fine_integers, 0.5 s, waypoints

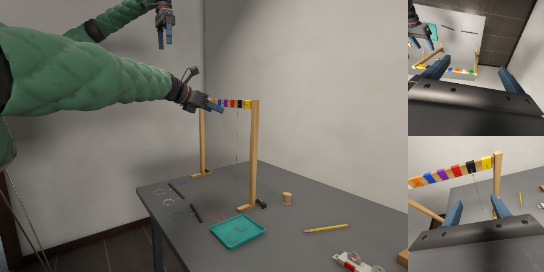R 858 -300 388, 91 8 -40, 8 -100 0, 64. L 766 -32 651, 0 0 -100, 0 100 0, 110. Camera 490 -966 451, 43 88 -21, 90 -44 -1
85761,-29976,38761,-25924,-1090,-16901,6435,76570,-3153,65094,22,-31405,-39,11000

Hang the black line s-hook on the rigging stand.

84581,-30111,38781,-25940,-1104,-16881,7697,76644,-3147,65050,15,-31412,-18,11000
